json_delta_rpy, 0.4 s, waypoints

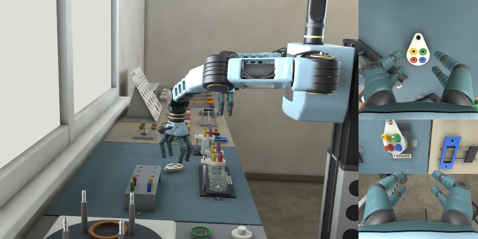R 320 -356 971, 0 0 -100, 9 -100 0, 55, tips 18 -35 131, 19 35 131, -19 36 131, -19 -35 131. L 491 -48 853, 0 0 -100, 82 -57 0, 61, tips 19 39 131, 19 -39 131, -19 -39 131, -19 38 131. Base. Camera 325 1374 1313, 11 -97 -22, -99 -12 3

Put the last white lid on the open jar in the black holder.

{"right": {"position": {"x": -0.1, "y": 0.0, "z": 0.0}, "index": {"index_x": 0.0, "index_y": 0.3, "index_z": 0.0}, "middle": {"middle_x": 0.0, "middle_y": 0.3, "middle_z": 0.0}, "ring": {"ring_x": 0.0, "ring_y": -0.3, "ring_z": 0.0}}, "left": {"position": {"x": 0.3, "y": 0.0, "z": -28.3}, "thumb": {"thumb_x": 0.0, "thumb_y": -0.3, "thumb_z": 0.4}, "index": {"index_x": 0.0, "index_y": -0.4, "index_z": 0.0}, "middle": {"middle_x": 0.0, "middle_y": -0.4, "middle_z": 0.0}, "ring": {"ring_x": 0.0, "ring_y": 0.4, "ring_z": 0.0}}, "base": {"forward": 0.1, "left": -0.1, "turn_left": 0.0}}
